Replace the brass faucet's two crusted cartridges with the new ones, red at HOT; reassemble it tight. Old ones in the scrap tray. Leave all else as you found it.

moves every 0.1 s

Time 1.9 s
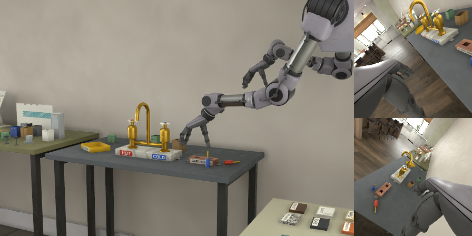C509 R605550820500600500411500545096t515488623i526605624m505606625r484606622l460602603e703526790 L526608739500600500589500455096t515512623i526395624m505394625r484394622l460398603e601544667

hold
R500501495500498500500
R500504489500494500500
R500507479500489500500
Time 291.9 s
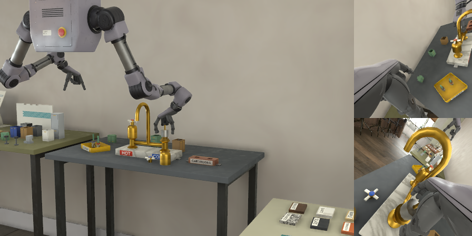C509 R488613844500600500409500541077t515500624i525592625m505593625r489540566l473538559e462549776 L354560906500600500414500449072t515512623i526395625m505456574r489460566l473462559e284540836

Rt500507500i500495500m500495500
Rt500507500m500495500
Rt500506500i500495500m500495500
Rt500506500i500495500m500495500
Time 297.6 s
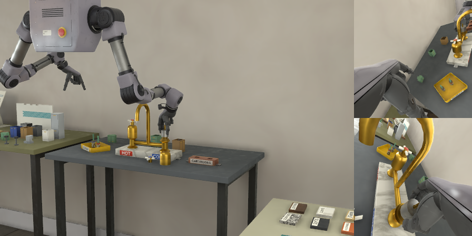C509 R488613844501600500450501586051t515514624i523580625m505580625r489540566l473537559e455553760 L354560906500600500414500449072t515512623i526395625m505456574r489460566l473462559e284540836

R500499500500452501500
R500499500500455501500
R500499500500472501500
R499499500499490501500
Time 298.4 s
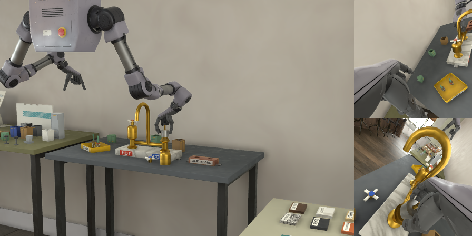C509 R488613844500600500409500542051t515514624i523580625m505580625r489540566l473537560e462549776 L354560906500600500414500449072t515512623i526395625m505456574r489460566l473462559e284540836

hold
Rt500504500i500495500m500495500
Rt500504500i500496500m500495500
Ri500496500m500495500
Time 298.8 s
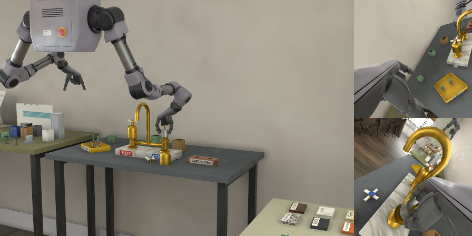C509 R488613844500600500409500542040t515518624i523574625m505573625r489540566l473537560e462549776 L354560906500600500414500449072t515512623i526395625m505456574r489460566l473462559e284540836

Rt500499500i500496500m500495500
Ri500496500m500498500
Rt501508499i500498500m500497499
Rt502527494i499490498m500490496r500500498l500500498
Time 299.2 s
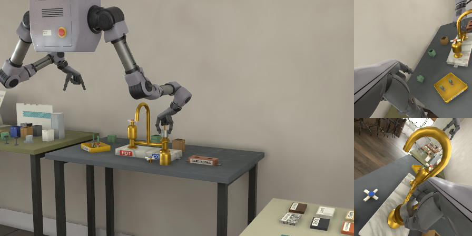C509 R487613844500600500409500542036t515519624i523571625m505570625r489540566l473537559e462549776 L354560906500600500414500449072t515512623i526395625m505456574r489460566l473462559e284540836

Rt504541485i499481494m500481492r500500497
Rt505544482i498478493m500479491l500500497
R499500501500502500500t505544482i498476492m500477490r500500497
R499500501500514500500r500500497l500500498
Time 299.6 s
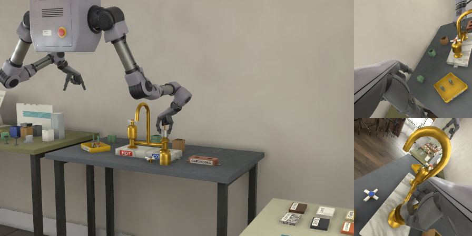C509 R488613844500600499411500545033t514521624i523570625m505569625r489540562l473537556e462549776 L354560906500600500414500449072t515512623i526395625m505456574r489460566l473462559e284540836

R500500501501527500500l500500498
R500500501501534500500t508544481r500500497l500500498
R501500501501534500500
R501500501501522500500t516544481i498479493m500477490r500501497l500501498
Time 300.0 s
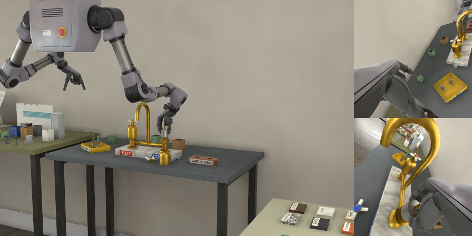C509 R487613843499600500436500577031t503522623i522567625m505570625r489540559l473537554e458552763 L354560906500600500414500449072t515512623i526395625m505456574r489460566l473462559e284540836

R502500501t520544481i498480493l500501498
R503500501500503499500t523545481l500501498
R502500501t523545480r500501499
hold
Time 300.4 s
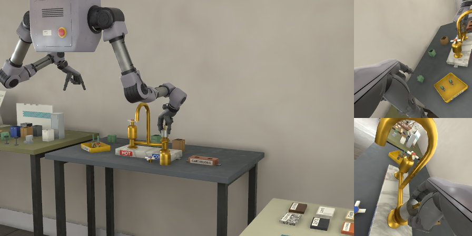C509 R488613844500600500441500581031t506522623i522569625m505568625r488541557l473539552e457552762 L354559906500600500414500449072t515512623i526395625m505456574r489460566l473462559e284540836

R500500499500504500500t521545480i498478492r500501499l500501499
R499500499500516500500
R499500499500526500500
R496501497500520501500t520544479i498476491m500482492r500501500l500501499
